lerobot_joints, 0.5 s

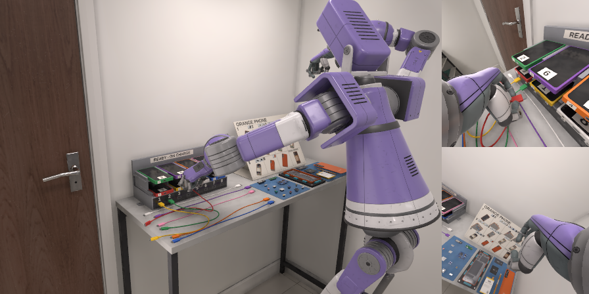R joints 17 126 27 114 112 -67 39, 399 -273 1332, 0 0 -100, 100 0 0, 11, tips 17 28 106, 17 66 108, 6 43 74, -10 40 66. L joints 64 58 -69 105 26 -87 133, 503 342 926, 33 -10 -94, -23 -97 2, 4, tips 18 -33 106, 18 -60 108, 7 -44 63, -10 -43 56. Torso joints 504. Base. Camera -479 1000 1428, 74 -61 -27, -63 -77 1
{"right_j1.pos": 17.3, "right_j2.pos": 126.1, "right_j3.pos": 27.0, "right_j4.pos": 114.4, "right_j5.pos": 112.4, "right_j6.pos": -66.9, "right_j7.pos": 38.8, "right_grip.pos": 12, "right_thumb_x.pos": 17.4, "right_thumb_y.pos": 28.2, "right_thumb_z.pos": 106.5, "right_index_x.pos": 17.4, "right_index_y.pos": 66.2, "right_index_z.pos": 107.5, "right_middle_x.pos": 6.2, "right_middle_y.pos": 43.2, "right_middle_z.pos": 74.1, "right_ring_x.pos": -10.0, "right_ring_y.pos": 40.3, "right_ring_z.pos": 65.9, "left_j1.pos": 63.9, "left_j2.pos": 58.2, "left_j3.pos": -68.5, "left_j4.pos": 105.2, "left_j5.pos": 25.8, "left_j6.pos": -87.5, "left_j7.pos": 132.6, "left_grip.pos": 4, "left_thumb_x.pos": 17.5, "left_thumb_y.pos": -32.8, "left_thumb_z.pos": 106.4, "left_index_x.pos": 18.1, "left_index_y.pos": -59.6, "left_index_z.pos": 108.3, "left_middle_x.pos": 6.8, "left_middle_y.pos": -44.4, "left_middle_z.pos": 63.5, "left_ring_x.pos": -9.9, "left_ring_y.pos": -42.9, "left_ring_z.pos": 56.3, "t1.pos": 504.1, "forward.pos": 0.0, "left.pos": 0.0, "turn_left.pos": 0.0}

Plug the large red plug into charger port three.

{"right_j1.pos": 17.4, "right_j2.pos": 126.1, "right_j3.pos": 27.0, "right_j4.pos": 114.5, "right_j5.pos": 112.5, "right_j6.pos": -66.9, "right_j7.pos": 38.9, "right_grip.pos": 12, "right_thumb_x.pos": 17.0, "right_thumb_y.pos": 28.2, "right_thumb_z.pos": 105.9, "right_index_x.pos": 17.2, "right_index_y.pos": 66.3, "right_index_z.pos": 107.6, "right_middle_x.pos": 6.1, "right_middle_y.pos": 43.2, "right_middle_z.pos": 74.3, "right_ring_x.pos": -10.0, "right_ring_y.pos": 40.3, "right_ring_z.pos": 66.4, "left_j1.pos": 63.1, "left_j2.pos": 47.0, "left_j3.pos": -70.0, "left_j4.pos": 86.1, "left_j5.pos": 23.1, "left_j6.pos": -87.3, "left_j7.pos": 140.3, "left_grip.pos": 0, "left_thumb_x.pos": 17.5, "left_thumb_y.pos": -39.3, "left_thumb_z.pos": 103.8, "left_index_x.pos": 19.5, "left_index_y.pos": -52.2, "left_index_z.pos": 104.8, "left_middle_x.pos": 6.8, "left_middle_y.pos": -44.9, "left_middle_z.pos": 63.0, "left_ring_x.pos": -9.9, "left_ring_y.pos": -42.4, "left_ring_z.pos": 56.1, "t1.pos": 504.1, "forward.pos": 0.0, "left.pos": 0.0, "turn_left.pos": 0.0}
